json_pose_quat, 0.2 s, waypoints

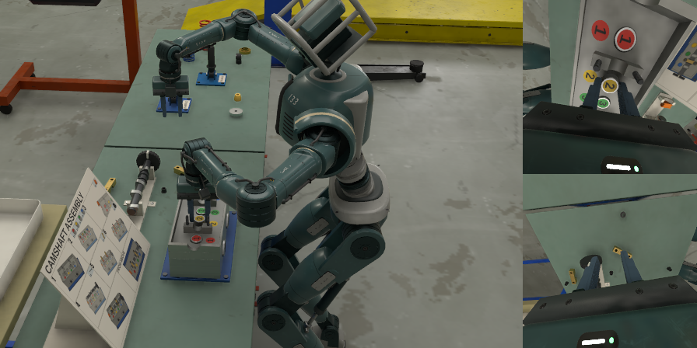R 500 -200 192, 0 0 -100, -99 -13 0, 38. L 362 247 118, 0 0 -100, 100 8 0, 30. Base. Camera 154 1717 1229, 2 -84 -55, -100 -4 2
{"right": {"position": [0.500, -0.200, 0.192], "rotation": [0.001, 0.753, -0.659, 0.001], "gripper": 0.038}, "left": {"position": [0.362, 0.247, 0.118], "rotation": [0.002, 0.677, 0.736, -0.001], "gripper": 0.030}, "base": [0.000, 0.000, 0.000]}

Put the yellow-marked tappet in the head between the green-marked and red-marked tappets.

{"right": {"position": [0.500, -0.199, 0.192], "rotation": [-0.003, 0.749, -0.663, -0.002]}, "left": {"position": [0.362, 0.247, 0.114], "rotation": [-0.002, 0.677, 0.736, 0.000], "gripper": 0.024}}
